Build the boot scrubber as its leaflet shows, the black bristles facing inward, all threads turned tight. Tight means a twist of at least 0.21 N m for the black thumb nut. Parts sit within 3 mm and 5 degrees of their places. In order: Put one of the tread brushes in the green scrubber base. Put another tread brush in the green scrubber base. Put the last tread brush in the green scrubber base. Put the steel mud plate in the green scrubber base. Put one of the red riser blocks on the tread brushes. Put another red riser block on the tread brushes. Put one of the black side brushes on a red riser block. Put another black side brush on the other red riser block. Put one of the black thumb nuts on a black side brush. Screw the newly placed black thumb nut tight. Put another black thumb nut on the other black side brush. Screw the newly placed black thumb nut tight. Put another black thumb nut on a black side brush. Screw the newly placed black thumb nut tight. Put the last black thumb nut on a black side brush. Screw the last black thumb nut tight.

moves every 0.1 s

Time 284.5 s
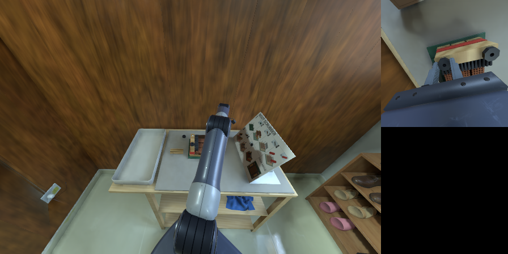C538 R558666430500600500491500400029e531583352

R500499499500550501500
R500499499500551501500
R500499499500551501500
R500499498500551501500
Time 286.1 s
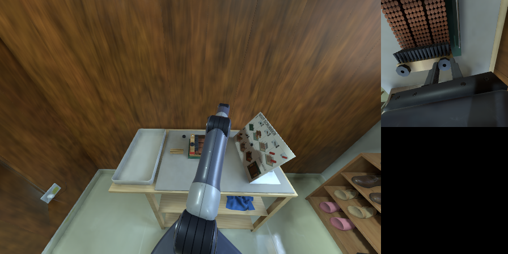C538 R558666430500600499503501600029e531584353

R500499499501552501500
R500500499501549501500
R500500499500540500500
R500499499500528500500
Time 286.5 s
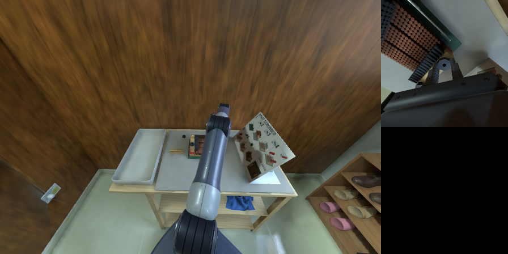C538 R558666430500600499560501580029e532584353

R499499499500516500500
hold
hold
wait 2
R499499499501502500512
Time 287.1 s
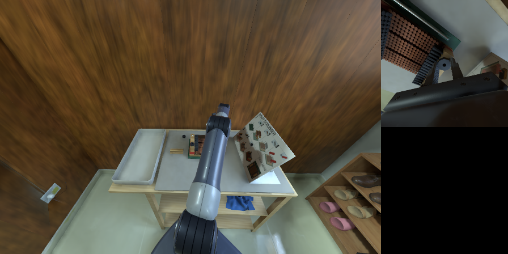C538 R558666430500600499566501575030e531584353

hold
R500499499
hold
hold
hold
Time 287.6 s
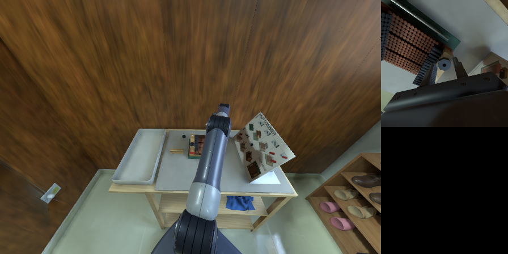C538 R558666430499600500567500574042e532583352

R498490500502493499500
R497481501504484498500
R493482502506475497500
R490489503507468496514
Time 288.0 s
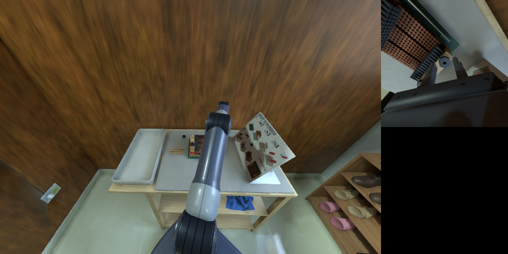C538 R556661431501600506549494587042e530577350

R487493504507466495500
R485494504507466494500
R483494504507465492500
R482495505506465491500
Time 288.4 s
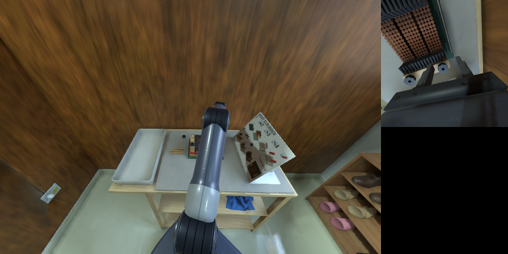C538 R550658433504598518498482598056e526570346

R482496505505465490500
R482496505505466490500
R481496505505466489500
R480497505504467488500
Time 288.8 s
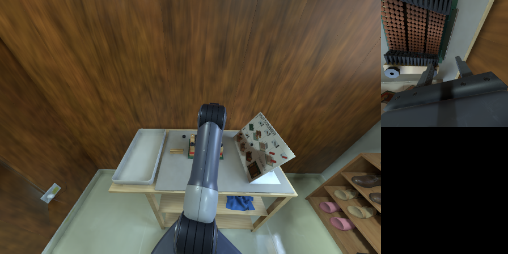C538 R543657436507596528447480582056e521565344

R479497505503466487500
R480497505503466486500
R480498504502467486500
R479498504501468485500
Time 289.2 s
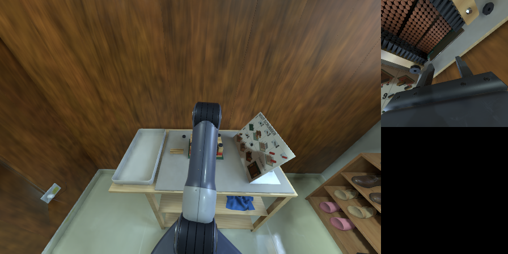C538 R534656439510593536411492544056e516562342

R479498505501468484500
R479498505501468484500
R480498505500468484500
R479499504499468483500
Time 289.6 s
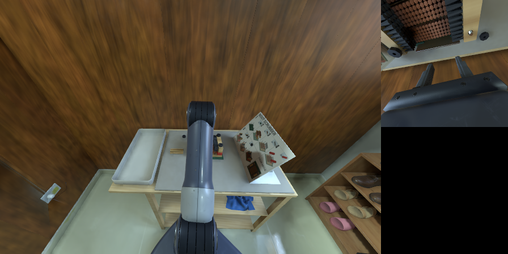C538 R525656441513590542401515497056e511561342

R479500504499469482500
R479499505499468482500
R480499504498469482500
R480500504497469481500
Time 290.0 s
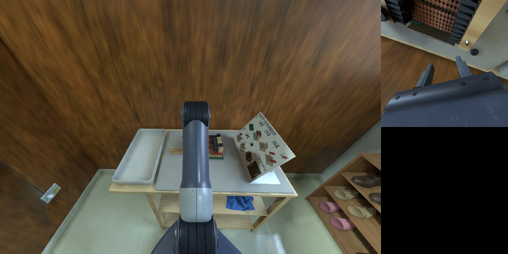C538 R517656443515588546417536457056e506561342

R479501504497470481500
R480501504497471482500
R480500504496470481500
R480500504495470480500
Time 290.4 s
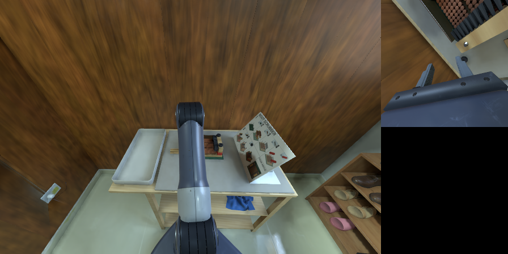C538 R507656446518585549465552422056e501563343

R481501504495471481500
R480502504494470481500
R481503504494470481500
R481503503494470480500
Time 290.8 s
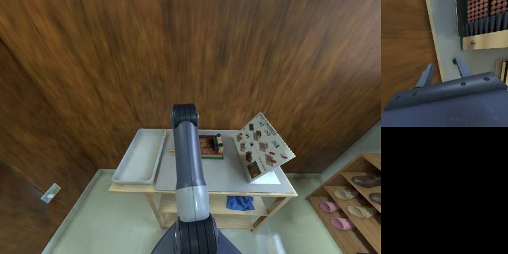C538 R498658448520585550518547413056e496566345

R483503503493471480500
R484504503492471481500
R486505502492471481500
R486506502492471482500
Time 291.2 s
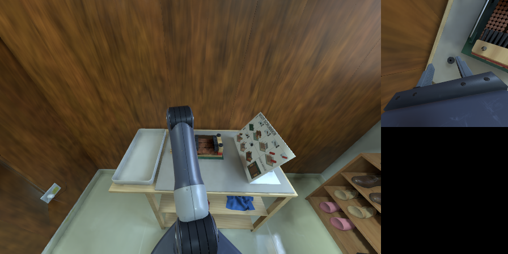C538 R491660450522584549565525428056e492569347

R489510501491472482500
R493515501492475484500
R496530500495484490500
R499542500
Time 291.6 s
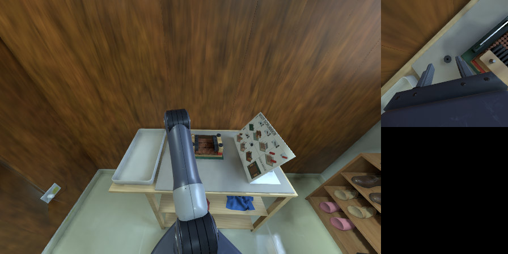C538 R488668451524585547589500454056e489575350

R501539499500499500500
R501526499
R500512499
hold
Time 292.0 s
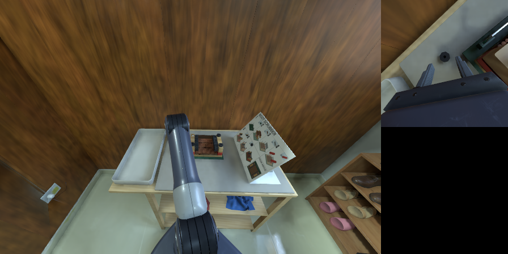C538 R488681450524585547589500455056e488582354

hold
hold
R501499499
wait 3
R503507503500503500500
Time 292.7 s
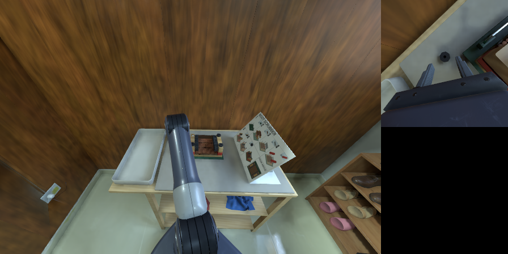C538 R488681450524585547589500455056e488582354

R505515507499505499500
R506517509499504499500
R505513507500503500500
R505511506
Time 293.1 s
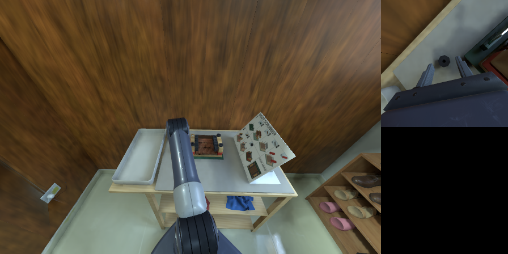C538 R490687454527585545586499449056e488590357

R504510505500500500500
R502506503
hold
hold
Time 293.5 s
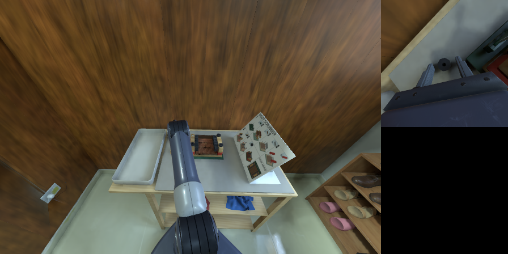C538 R491691455527585544586499449056e488593359

R500499499500500500460
R501499499500500500460
R501499499500500500460
R500499499500500500460
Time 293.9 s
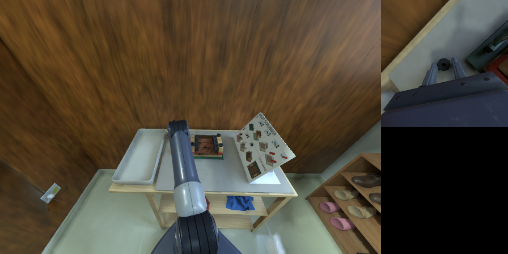C538 R491691455527585544586499449033e488593359

R500499499
hold
hold
hold
R500479499
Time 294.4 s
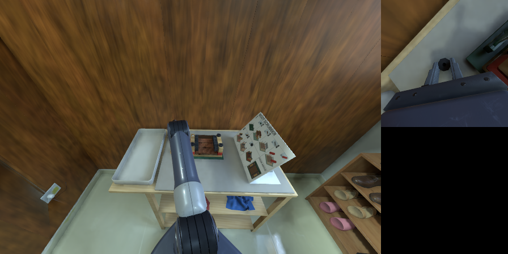C538 R491690455527586544586499449029e488593359

R501459497
R506449491501499500500
R513452484500498500500
R521456476500497500500
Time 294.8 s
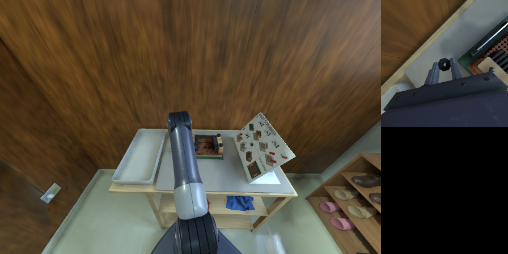C538 R494669451526585546587499451029e491578353

R527465468500497500500
R530474463500496500500
R530482463500496500500
R523495472500497500500
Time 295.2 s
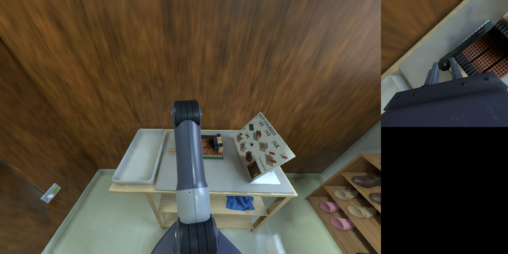C538 R506659436523585548590500456029e498560340

R513505484500498500500
R506506493
hold
hold
hold
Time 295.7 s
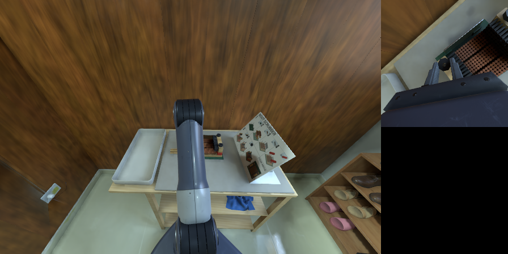C538 R509661433523585548591500457029e500558338

R500499499
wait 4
R500503500499500500500
R500506500
R500507500499500500500
R500506499
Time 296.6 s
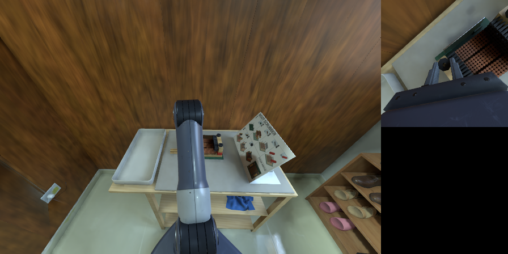C538 R509663434523586547591499457029e500559340

R500504499
hold
hold
hold
R500500499500500500513
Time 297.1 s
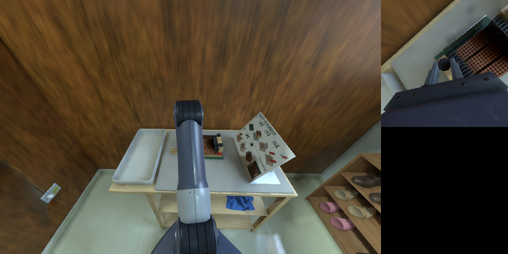C538 R509664434523586546591499458029e500559340

hold
hold
R500499500
R501499500499500500500
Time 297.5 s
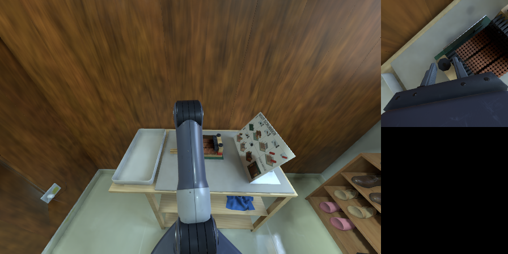C538 R508664434523586546591499458042e500559340

R501500499491500504500
R501501498483501508500
R499500498479500510500
R498500498478499511500
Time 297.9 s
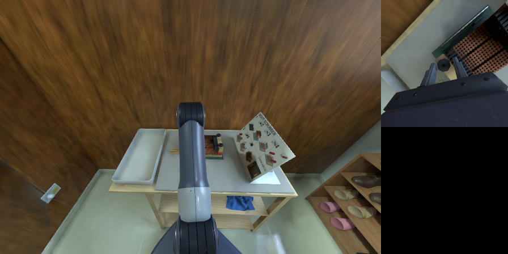C538 R509665433514595527590499457042e503564344

R499499498479500511500
R500499498480500510460
R499499498487500506460
R500500498495500502464
